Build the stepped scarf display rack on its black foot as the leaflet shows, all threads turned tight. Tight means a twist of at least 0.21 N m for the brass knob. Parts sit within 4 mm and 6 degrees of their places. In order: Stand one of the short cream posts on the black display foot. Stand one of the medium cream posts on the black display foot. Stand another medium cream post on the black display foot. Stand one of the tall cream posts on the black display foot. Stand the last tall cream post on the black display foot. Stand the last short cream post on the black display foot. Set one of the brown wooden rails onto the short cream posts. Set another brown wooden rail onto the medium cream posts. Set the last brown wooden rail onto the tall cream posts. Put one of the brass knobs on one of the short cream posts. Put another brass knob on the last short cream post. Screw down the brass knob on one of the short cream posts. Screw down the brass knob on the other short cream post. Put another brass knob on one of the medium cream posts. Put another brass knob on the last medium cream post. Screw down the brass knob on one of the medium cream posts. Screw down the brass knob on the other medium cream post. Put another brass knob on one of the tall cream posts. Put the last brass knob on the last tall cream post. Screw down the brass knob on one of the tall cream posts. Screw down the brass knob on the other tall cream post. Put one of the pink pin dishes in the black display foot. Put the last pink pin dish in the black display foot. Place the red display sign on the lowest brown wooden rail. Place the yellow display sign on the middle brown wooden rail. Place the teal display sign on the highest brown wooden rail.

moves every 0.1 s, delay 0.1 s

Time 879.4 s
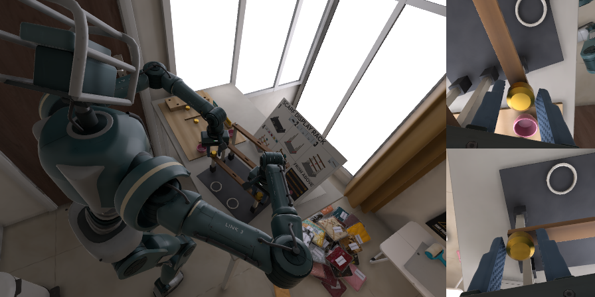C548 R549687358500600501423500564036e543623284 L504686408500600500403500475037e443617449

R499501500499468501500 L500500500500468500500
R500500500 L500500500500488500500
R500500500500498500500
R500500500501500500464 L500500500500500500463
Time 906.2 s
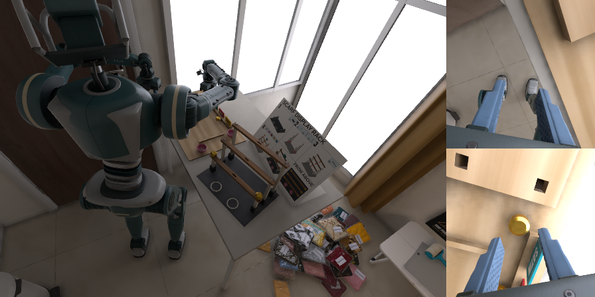C548 R494703531499600500553501585041e517635461 L419685501501600500599499484036e348618478

R500500500
hold
hold
hold
R501500499
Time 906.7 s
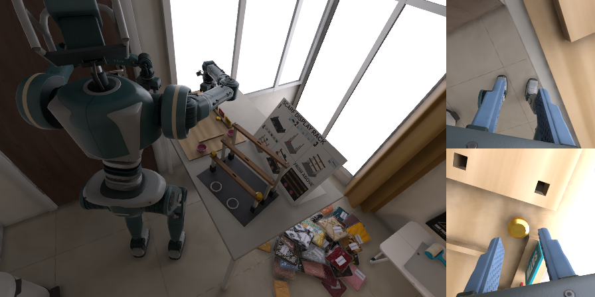C548 R494703531499600500553500585041e517636461 L419685501501600500599499484036e348618478

hold
hold
hold
R498512499
R497524499500501500500
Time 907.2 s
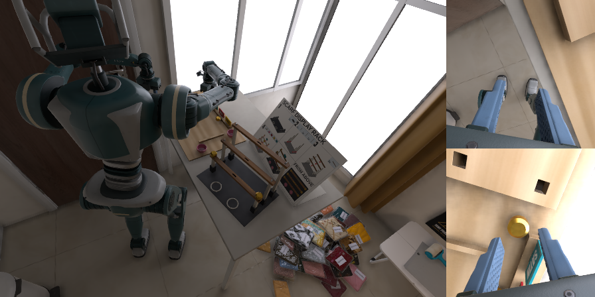C548 R494703531499600500553500585041e517636461 L419685501501600500599499484036e348618478

R498528499
R499522500
R500513500e496502502
hold
